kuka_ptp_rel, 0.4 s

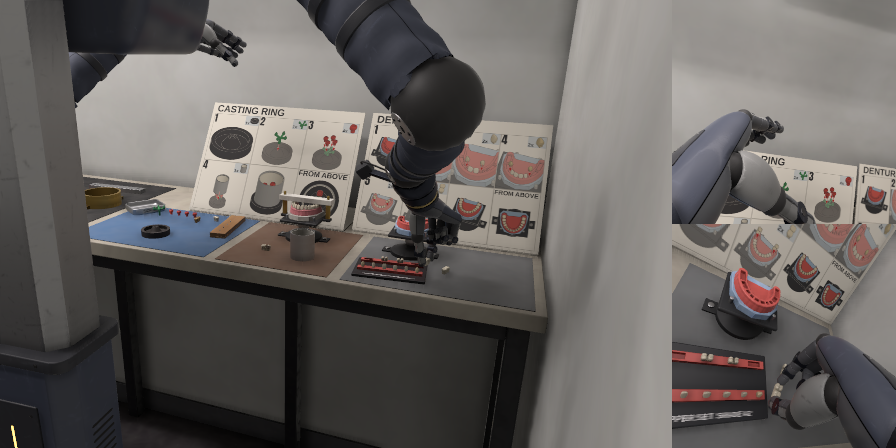R joints -29 45 -4 105 3 -44 60, 359 -435 46, 2 -2 -100, 90 -43 3, 6, tips 15 32 124, 15 62 126, 6 44 68, -10 40 61, -21 40 54. L joints 17 13 -21 122 16 -56 60, 561 35 395, 39 -74 -55, -92 -26 -29, 96, tips 15 12 123, 21 -106 124, 4 -106 125, -13 -107 122, -28 -104 102. Torso joints 928. Base. Camera -594 -497 410, 92 23 -31, 25 -97 3

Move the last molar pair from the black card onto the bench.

R: PTP_REL {A1 -1.07, A2 11.68, A3 -5.02, A4 -7.93, A5 10.25, A6 18.70, A7 -7.74}
R: GRIP(0.0)
R: SET_thumb({thumb_x 1.7, thumb_y 0.5, thumb_z 0.1})
